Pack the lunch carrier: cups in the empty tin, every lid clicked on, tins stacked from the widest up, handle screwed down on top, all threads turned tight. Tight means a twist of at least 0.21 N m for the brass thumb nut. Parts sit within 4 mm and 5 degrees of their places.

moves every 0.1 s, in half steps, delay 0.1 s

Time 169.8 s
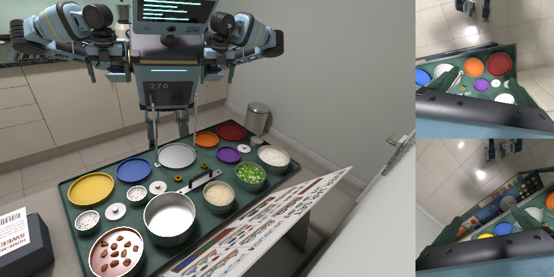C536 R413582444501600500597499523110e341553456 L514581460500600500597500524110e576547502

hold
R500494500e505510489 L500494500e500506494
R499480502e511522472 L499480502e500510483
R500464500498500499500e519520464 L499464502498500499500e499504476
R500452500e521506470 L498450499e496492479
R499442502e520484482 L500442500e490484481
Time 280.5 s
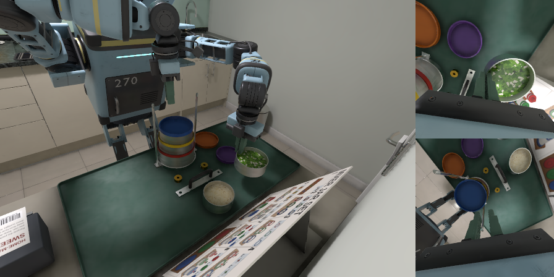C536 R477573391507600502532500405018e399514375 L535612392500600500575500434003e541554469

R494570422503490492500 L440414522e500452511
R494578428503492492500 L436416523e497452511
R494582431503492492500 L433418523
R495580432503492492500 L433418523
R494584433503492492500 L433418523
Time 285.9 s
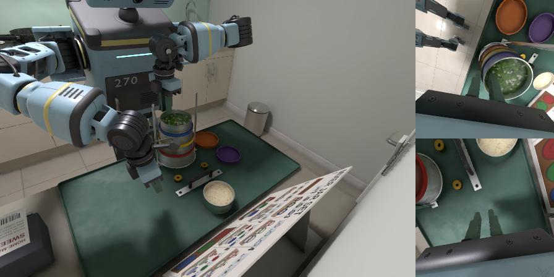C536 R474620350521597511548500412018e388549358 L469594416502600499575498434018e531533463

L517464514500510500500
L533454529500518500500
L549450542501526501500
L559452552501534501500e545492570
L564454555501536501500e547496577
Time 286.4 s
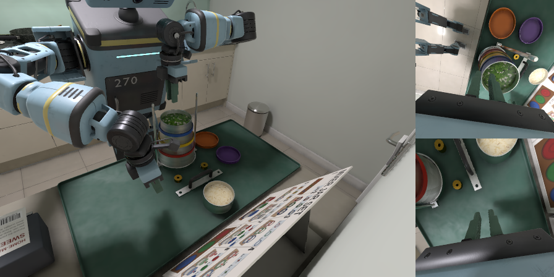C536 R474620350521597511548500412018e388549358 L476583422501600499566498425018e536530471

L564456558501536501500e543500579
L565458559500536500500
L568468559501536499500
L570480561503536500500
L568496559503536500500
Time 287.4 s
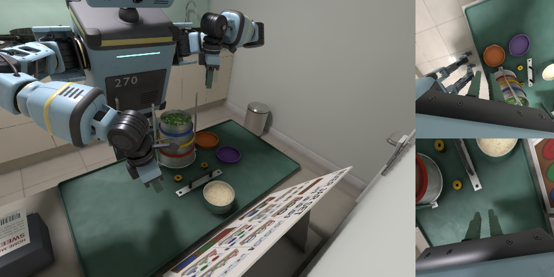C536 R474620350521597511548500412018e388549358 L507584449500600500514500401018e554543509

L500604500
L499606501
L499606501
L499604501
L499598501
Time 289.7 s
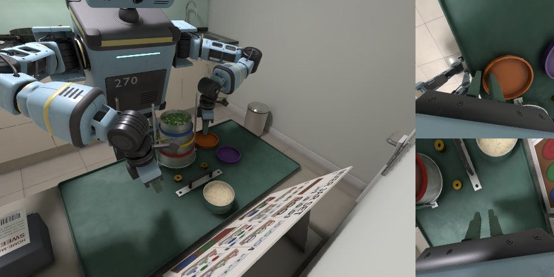C536 R474620350521597511548500412018e388549358 L507638449500600500515500401018e556569508

hold
hold
L500500500500500500482
hold
hold
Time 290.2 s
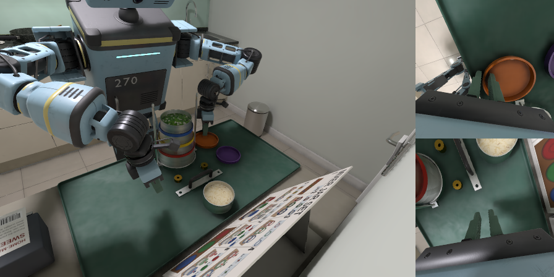C536 R474620350521597511548500412018e388549358 L507639449500600500514500401009e556570508

hold
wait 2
L500468500
L500432500
L500408497
L499398499e501446501
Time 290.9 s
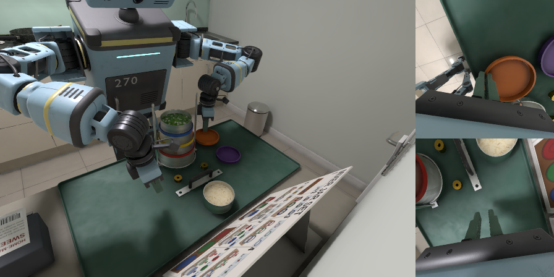C536 R474620350521597511548500412018e388549358 L507632449500600500514500401004e556566509

L501394499e499442501
L501394499e499446504
L501396499500498500500e496448501
L501394499
L500394497
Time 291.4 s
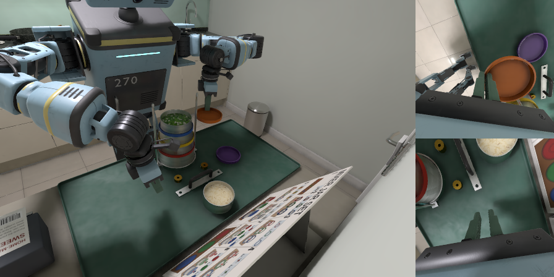C536 R474621350521597512548500412018e389549358 L507604449500600500514500401004e556552510

L499394499
L501394499
L500396497e487446493
L493398490e480442483
L483404480
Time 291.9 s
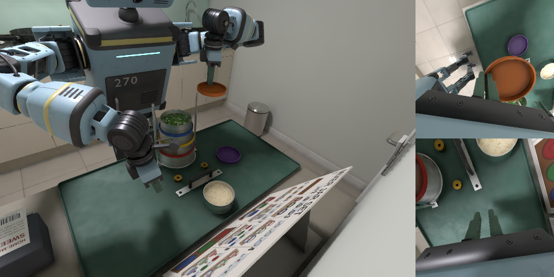C536 R474621350521597512548500412018e389549358 L507575449500600500514500401004e553539509

L463436458
L442462437
L429488424e462468409
L428496420e453470409
L428502422e449478410
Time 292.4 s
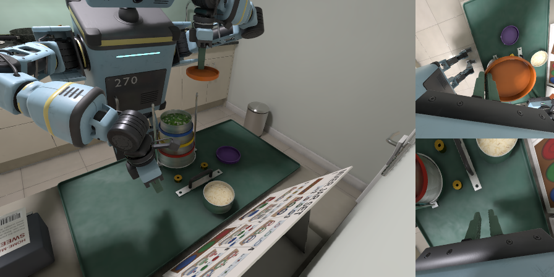C536 R474621350521597511548500412018e389549358 L495560437500600500514500401004e545527492

L429506424e448484417
L437530432
L450558445
L472584471
L492596491e509540483
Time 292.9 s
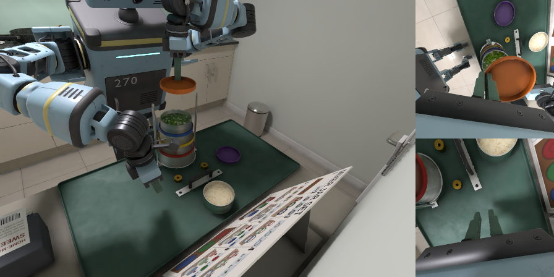C536 R474620350521597511548500412018e388549358 L478566418500600500514500401004e533526471

L501586501
L501564501
L499538501
hold
hold
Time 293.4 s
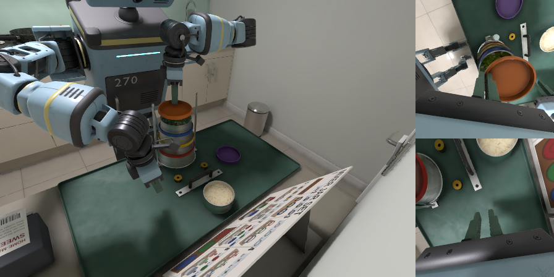C536 R474621350521597512548500412018e389549358 L477585417500600500514500401004e536535468

hold
L503510509
L503522517
L502526520
L503522517
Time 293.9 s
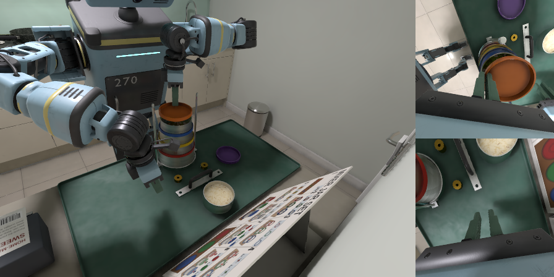C536 R474620350521597511548500412018e389549358 L477588419500600500514500401004e537536469

L501516510
L500512503
L500510500
L500510500
L500508500
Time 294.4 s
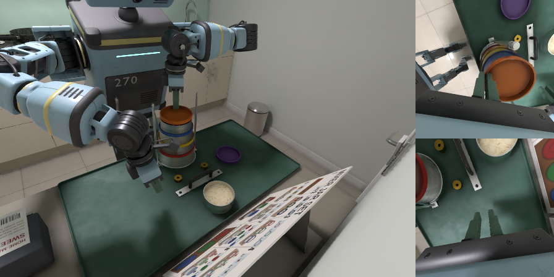C536 R474620350521597511548500412018e389549358 L477592421500600500514500401004e538538469

L500506500500500500512
L500504500
hold
hold
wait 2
L500478500
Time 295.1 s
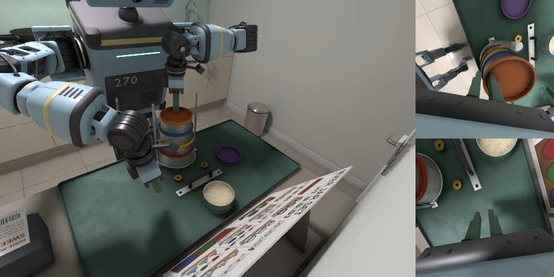C536 R474620350521597511548500412018e389549358 L477593421500600500515500401016e538539469

L500458497e493472504
L502464479500490500500
L504486458500482500484
L505504448500478500500
L507514449500478500500
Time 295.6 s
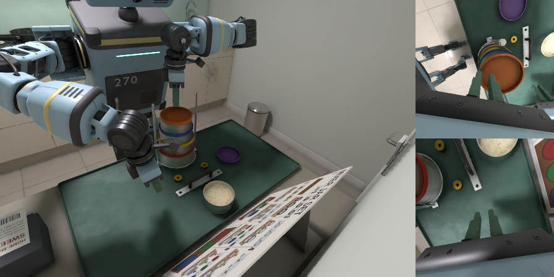C536 R474620350521597511548500412018e389549358 L477587417500600500521500402009e536535468

L503520466500482500500
L502524484499488499500
L500522494499494499500
L500520500
L501520501
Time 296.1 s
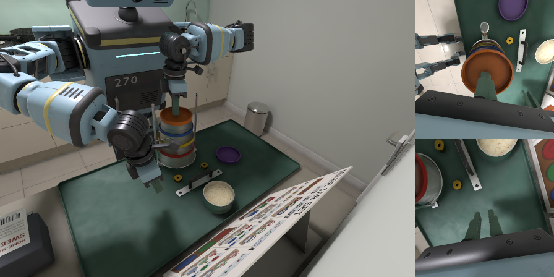C536 R474620350521597511548500412018e389549358 L478592409500600500534500406000e533538464

L501520501
L503524503
L503532503e503506500
Le503506500
hold
